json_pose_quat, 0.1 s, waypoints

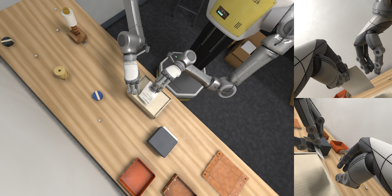R 722 -83 145, 14 39 -91, 67 64 37, 13, tips 16 36 134, 25 64 136, 6 65 135, -11 66 132. L 660 -22 183, 82 1 -58, -58 -1 -82, 0, tips 17 -42 133, 24 -53 135, 6 -55 135, -11 -49 130. Base. Camera 923 58 825, -29 -10 -95, -69 71 14
{"right": {"position": [0.722, -0.083, 0.145], "rotation": [0.009, -0.371, -0.905, -0.210], "gripper": 0.013, "thumb": [0.016, 0.036, 0.134], "index": [0.025, 0.064, 0.136], "middle": [0.006, 0.065, 0.135], "ring": [-0.011, 0.066, 0.132]}, "left": {"position": [0.660, -0.022, 0.183], "rotation": [0.327, -0.633, 0.622, -0.324], "gripper": 0.000, "thumb": [0.017, -0.042, 0.133], "index": [0.024, -0.053, 0.135], "middle": [0.006, -0.055, 0.135], "ring": [-0.011, -0.049, 0.130]}, "base": [0.000, 0.000, 0.000]}

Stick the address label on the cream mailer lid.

{"right": {"position": [0.722, -0.083, 0.146], "rotation": [0.008, -0.370, -0.905, -0.211], "gripper": 0.012, "middle": [0.006, 0.066, 0.135]}, "left": {"position": [0.660, -0.021, 0.182], "thumb": [0.015, -0.054, 0.130], "index": [0.023, -0.046, 0.133], "middle": [0.006, -0.052, 0.134]}}
